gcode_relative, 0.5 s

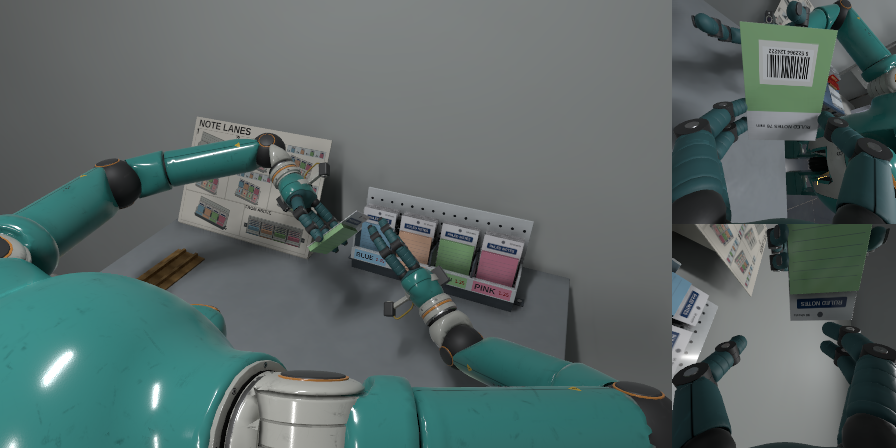R 508 -154 218, 53 75 40, -71 14 69, 84, tips 0 -51 146, 12 50 147, -12 50 147. L 458 -51 214, -44 -78 -44, -77 7 64, 73, tips 0 46 145, 12 -44 147, -12 -44 147. Base. Camera -161 -363 690, 76 36 -54, 43 -90 -1

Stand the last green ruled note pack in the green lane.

T1 G91 G1 X-46.3 Y29.6 Z1.7 A3.3 B1.6 C6.4 S83.9
T2 G91 G1 X0.5 Y2.2 Z1.8 A-0.6 B0.0 C-0.1 S58.2
